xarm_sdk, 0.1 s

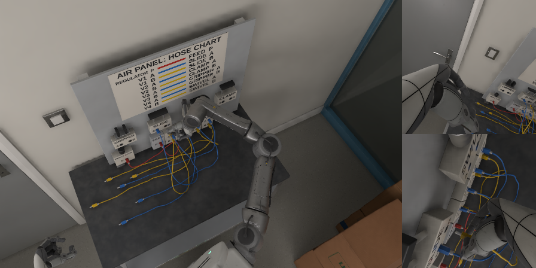R 681 -311 214, 50 68 -54, -16 -54 -83, 0, tips 18 40 122, 20 61 123, 7 48 67, -11 46 60. L 463 278 449, 15 -80 -59, -97 -24 8, 13, tips 16 -30 122, 18 -72 123, 7 -47 80, -11 -43 71. Base. Camera 10 137 1598, 36 -35 -87, -66 -75 2
right.set_servo_cartesian([680.8, -311.0, 214.5, -123.1, -9.1, -30.2])
right.set_gripper_position(0)
right.move_thumb(17.8, 39.6, 122.4)
right.move_index(19.6, 61.4, 123.3)
right.move_middle(7.2, 48.4, 67.1)
right.move_ring(-10.8, 46.4, 59.9)
left.set_servo_cartesian([462.8, 277.7, 448.7, 172.3, -53.6, -70.0])
left.set_gripper_position(108)
left.move_thumb(16.2, -29.9, 122.5)
left.move_index(18.1, -71.6, 123.4)
left.move_middle(7.0, -46.8, 79.8)
left.move_ring(-10.9, -43.4, 71.0)
base.move(0.0, 0.0, 0.0)

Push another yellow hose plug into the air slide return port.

right.set_servo_cartesian([682.9, -311.8, 215.2, -123.1, -9.4, -30.3])
right.move_thumb(19.8, 49.6, 118.4)
right.move_index(20.6, 53.4, 119.3)
right.move_middle(7.2, 48.4, 67.2)
left.set_servo_cartesian([462.5, 277.8, 448.8, 172.3, -53.6, -70.0])
left.set_gripper_position(107)
left.move_thumb(16.5, -29.8, 122.5)
left.move_middle(7.0, -46.9, 79.3)
left.move_ring(-11.0, -44.2, 70.5)
base.move(0.1, 0.0, 0.0)
